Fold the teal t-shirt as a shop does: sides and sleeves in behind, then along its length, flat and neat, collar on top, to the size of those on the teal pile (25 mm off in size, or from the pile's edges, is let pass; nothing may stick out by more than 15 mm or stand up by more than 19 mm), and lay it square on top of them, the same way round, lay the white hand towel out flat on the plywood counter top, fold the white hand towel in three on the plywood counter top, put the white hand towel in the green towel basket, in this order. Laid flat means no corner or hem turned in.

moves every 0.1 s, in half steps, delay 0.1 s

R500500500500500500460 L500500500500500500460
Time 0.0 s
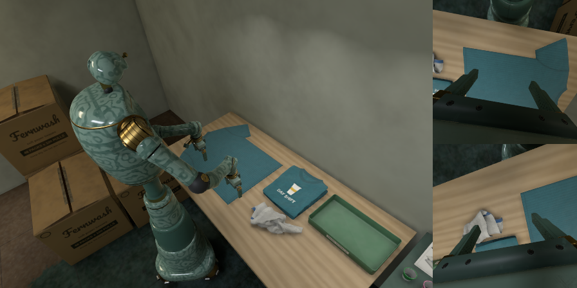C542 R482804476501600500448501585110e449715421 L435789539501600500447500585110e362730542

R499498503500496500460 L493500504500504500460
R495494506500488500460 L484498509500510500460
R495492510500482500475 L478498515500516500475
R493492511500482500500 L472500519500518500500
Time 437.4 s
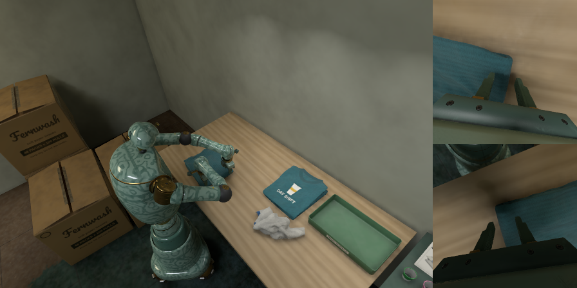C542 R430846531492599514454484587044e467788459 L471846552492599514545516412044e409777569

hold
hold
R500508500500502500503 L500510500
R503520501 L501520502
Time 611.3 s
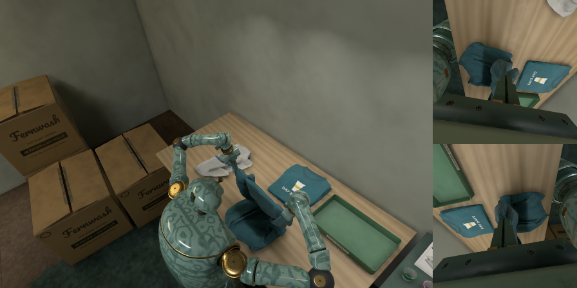C542 R543794415489596525418505443002e554765332 L483794501519596481582495557002e405761534

R443574453483500520500 L435572466486502521500
R445576456484498517500 L439578465488502523500
R447580458486498515500 L441582464491500519500
R448588460485500513500 L443588463493500519500
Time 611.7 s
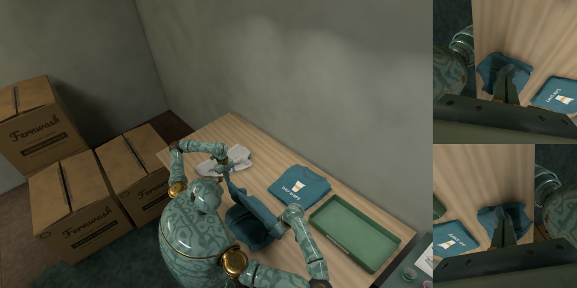C542 R531811405476596514419488443002e553772326 L469811493505596472582513556002e399768534

R449592463486500510500 L448590466495502518500e490526501
R459590469486498510500 L458590471495502516500e496524501
R470588476486498510500 L466586477494500514500
R481578485490500507500 L477578486497500511500
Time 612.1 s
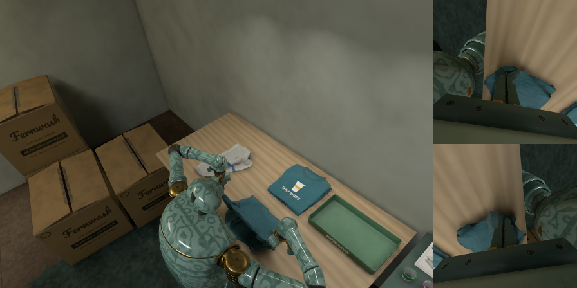C542 R521831398467594504421475445002e552781325 L460830486493594467579525555002e398774534

R491570492494500502500 L491570497502502506500
R505560503500498494500 L504560505506502500500
R515554508503498489500 L512554511509502495500
R523546512503500489500 L520548517510502493500
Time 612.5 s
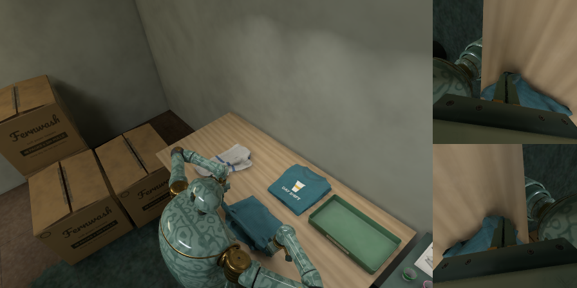C542 R520845398467594502421474445002e551787326 L459845486490594468579527555002e401779534

R526542517503500489500 L525542520510500493500
R529536518503500489500 L527536521510500493500
R528530516503500491500 L525530521508500493500
R518518511 L515518514
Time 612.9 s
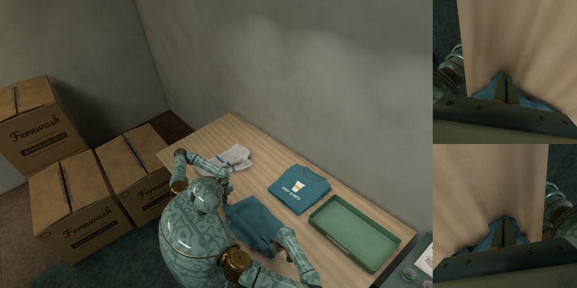C542 R525854401474597504419481444002e552791329 L464854489495597474581519556002e404783534

hold
hold
hold
R501502497499500498500
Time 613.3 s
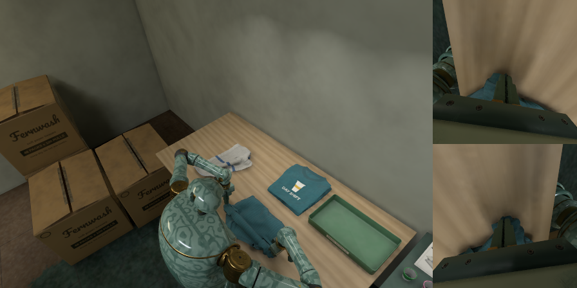C542 R526855402475597505419482444002e552792329 L465855490496597475581518556002e405783534

hold
R502500499
hold
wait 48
R503510497501498489500 L501510502511502495500
